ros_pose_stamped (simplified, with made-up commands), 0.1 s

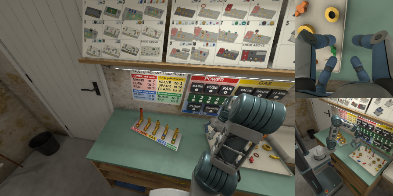R 519 -182 94, 0 1 -100, 63 78 0, 52, tips 0 -36 158, 35 0 157, 0 35 157, -35 0 158. Base. Camera 25 179 735, 78 15 -61, 19 -98 0
pose: {position: {x: 0.5193, y: -0.1816, z: 0.0938}, orientation: {x: -0.332, y: -0.943, z: -0.003, w: 0.002}}
gripper: {position: 0.0517}
thumb: {thumb_x: 0.0000, thumb_y: -0.0356, thumb_z: 0.1577}
index: {index_x: 0.0354, index_y: 0.0000, index_z: 0.1574}
middle: {middle_x: 0.0000, middle_y: 0.0351, middle_z: 0.1573}
ring: {ring_x: -0.0353, ring_y: 0.0000, ring_z: 0.1577}
base: {forward: 0.0000, left: 0.0000, turn_left: 0.000}

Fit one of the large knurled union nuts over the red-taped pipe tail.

pose: {position: {x: 0.5163, y: -0.2342, z: 0.0837}, orientation: {x: -0.319, y: -0.948, z: 0.001, w: 0.000}}
gripper: {position: 0.0521}
thumb: {thumb_x: 0.0000, thumb_y: -0.0360, thumb_z: 0.1579}
index: {index_x: 0.0355, index_y: 0.0000, index_z: 0.1574}
middle: {middle_x: 0.0000, middle_y: 0.0352, middle_z: 0.1573}
ring: {ring_x: -0.0351, ring_y: 0.0000, ring_z: 0.1576}
